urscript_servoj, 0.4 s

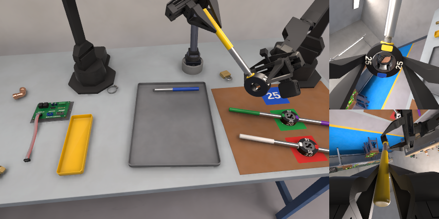R joints 66 4 74 -29 45 46, 347 -7 393, 65 61 -46, -58 78 21, 16. L joints 47 1 121 10 -34 126, 432 105 277, 75 -66 3, -44 -54 -72, 59. Camera 839 -132 647, -67 -1 -75, 2 100 -2
servoj([1.1455, 0.0679, 1.2909, -0.5069, 0.7863, 0.7988]) # right
rq_move(194) # right
servoj([0.8133, 0.0110, 2.1100, 0.1717, -0.5924, 2.1953]) # left
rq_move(26) # left

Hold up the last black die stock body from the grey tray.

servoj([1.1401, 0.1567, 1.0875, -0.4114, 1.0389, 1.4473]) # right
rq_move(234) # right
servoj([0.8135, 0.0110, 2.1101, 0.1717, -0.5925, 2.1970]) # left
rq_move(64) # left
